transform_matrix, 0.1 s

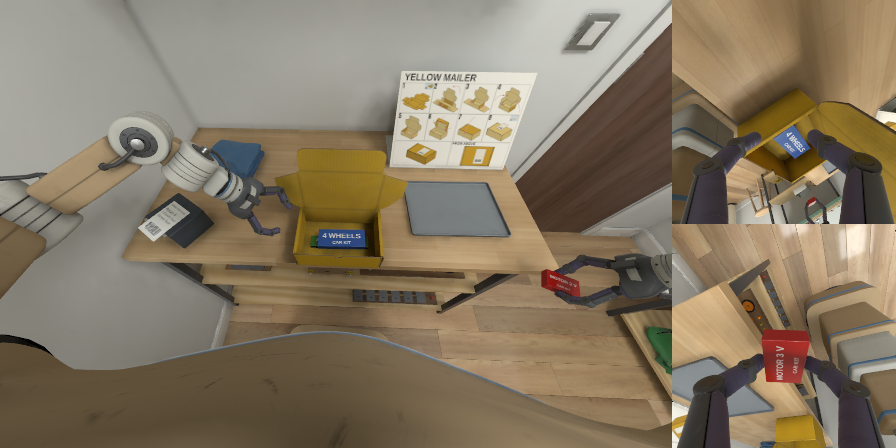R 299 -516 77, 14 35 -93, -93 36 0, 40, tips 0 -28 146, 0 28 146. L 401 173 119, 17 -46 -87, 87 -34 36, 53, tips 0 35 146, 0 -34 147. Base. Head 5 57. Camera 87 3 601, 54 5 -84, 8 -100 0
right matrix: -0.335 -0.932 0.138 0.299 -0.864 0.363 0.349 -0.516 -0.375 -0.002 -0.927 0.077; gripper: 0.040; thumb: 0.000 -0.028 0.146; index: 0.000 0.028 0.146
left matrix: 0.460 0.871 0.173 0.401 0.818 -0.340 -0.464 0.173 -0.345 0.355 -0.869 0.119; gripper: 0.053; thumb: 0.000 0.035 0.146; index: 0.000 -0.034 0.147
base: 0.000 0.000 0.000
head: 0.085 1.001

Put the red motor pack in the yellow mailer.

right matrix: -0.267 -0.958 0.109 0.318 -0.888 0.288 0.359 -0.450 -0.375 -0.001 -0.927 0.086; gripper: 0.025; thumb: 0.000 -0.020 0.143; index: 0.000 0.016 0.143
left matrix: 0.460 0.871 0.173 0.401 0.818 -0.340 -0.464 0.174 -0.346 0.355 -0.868 0.119; index: 0.000 -0.034 0.146
base: 0.000 0.000 -0.001
